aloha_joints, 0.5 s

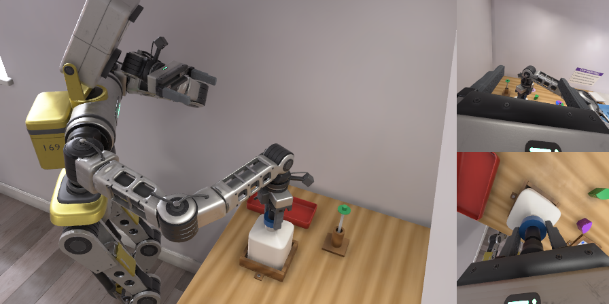R joints 82 45 -77 80 -97 96 21, 522 -275 171, 0 0 -100, 21 -98 0, 50. L joints 78 -10 -52 128 12 -103 -127, 342 -126 502, 79 -60 -7, -60 -80 3, 110. Torso joints 426. Base. Camera 305 -1057 1020, 9 79 -61, 99 -12 0
[1.367, -0.177, -0.900, 2.241, 0.218, -1.799, -2.213, 1.00, 1.431, 0.781, -1.349, 1.388, -1.690, 1.674, 0.374, 0.46, 0.426, 0.000, 0.000, 0.000]

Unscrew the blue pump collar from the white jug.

[1.365, -0.176, -0.902, 2.242, 0.217, -1.799, -2.213, 1.00, 1.427, 0.780, -1.347, 1.389, -1.692, 1.673, 1.030, 0.54, 0.427, 0.000, 0.000, 0.000]
